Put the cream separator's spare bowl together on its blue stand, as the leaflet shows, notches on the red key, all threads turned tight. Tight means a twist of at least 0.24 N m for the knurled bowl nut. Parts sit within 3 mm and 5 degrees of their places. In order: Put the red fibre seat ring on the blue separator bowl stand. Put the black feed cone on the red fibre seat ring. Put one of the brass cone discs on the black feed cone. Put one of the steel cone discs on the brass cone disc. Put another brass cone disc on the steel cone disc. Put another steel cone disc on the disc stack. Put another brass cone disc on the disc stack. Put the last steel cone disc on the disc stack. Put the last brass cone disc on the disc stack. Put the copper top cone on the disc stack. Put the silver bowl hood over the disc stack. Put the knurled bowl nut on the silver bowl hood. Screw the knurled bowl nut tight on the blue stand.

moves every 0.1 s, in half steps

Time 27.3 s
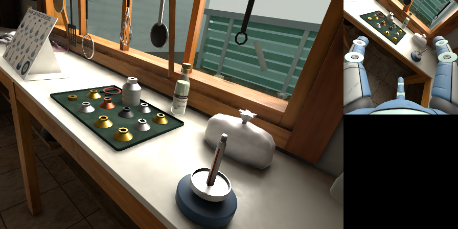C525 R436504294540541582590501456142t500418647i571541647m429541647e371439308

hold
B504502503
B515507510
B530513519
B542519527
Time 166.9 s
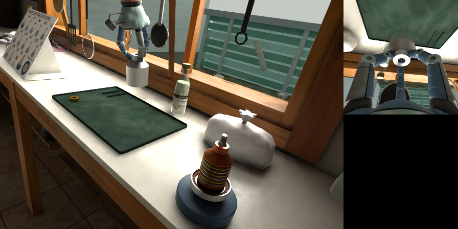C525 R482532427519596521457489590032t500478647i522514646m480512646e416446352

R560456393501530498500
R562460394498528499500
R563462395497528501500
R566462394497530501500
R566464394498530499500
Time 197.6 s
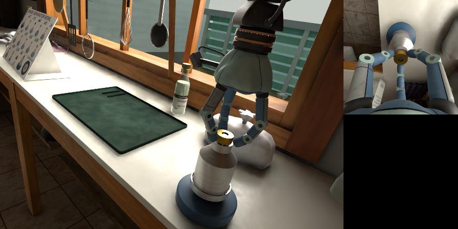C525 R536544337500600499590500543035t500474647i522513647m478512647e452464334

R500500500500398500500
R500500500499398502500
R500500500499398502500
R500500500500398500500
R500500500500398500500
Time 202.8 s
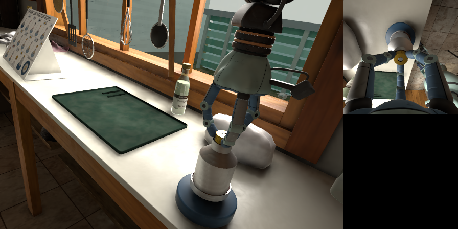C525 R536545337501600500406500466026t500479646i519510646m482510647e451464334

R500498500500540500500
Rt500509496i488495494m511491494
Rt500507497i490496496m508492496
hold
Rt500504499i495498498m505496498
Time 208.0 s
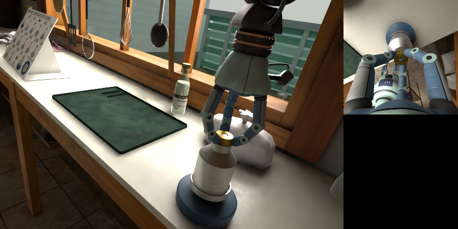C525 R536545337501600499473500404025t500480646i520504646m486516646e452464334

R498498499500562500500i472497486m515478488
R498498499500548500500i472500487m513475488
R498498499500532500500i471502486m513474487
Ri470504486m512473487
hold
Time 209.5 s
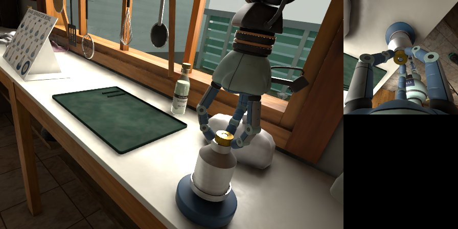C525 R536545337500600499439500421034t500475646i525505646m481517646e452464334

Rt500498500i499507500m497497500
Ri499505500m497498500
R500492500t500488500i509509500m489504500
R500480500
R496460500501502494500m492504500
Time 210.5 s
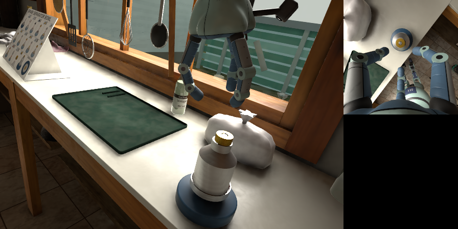C525 R527523336530595502441520422059t500462646i533518646m468519646e424446333

R444472497502500477500
R465502499501500489500
R487514500499500497500
R497510501500500500500
hold
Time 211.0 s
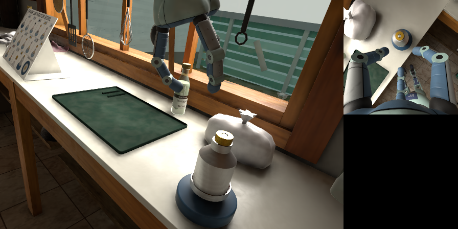C525 R519521336541591502444527422059t500462646i533519646m468519646e410441333

hold
hold
hold
hold
hold
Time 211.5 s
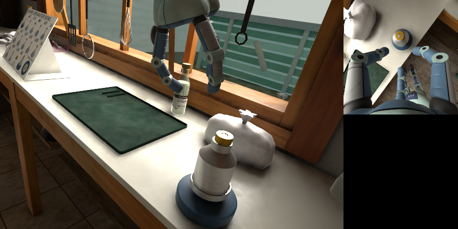C525 R519521336541591502444527422059t500462646i533519646m468519646e410441333

hold
hold
hold
hold
hold
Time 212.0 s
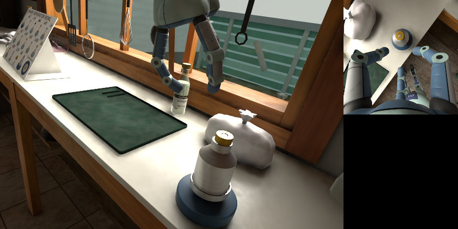C525 R519521336541591502444527422059t500462646i533519646m468519646e410441333

done
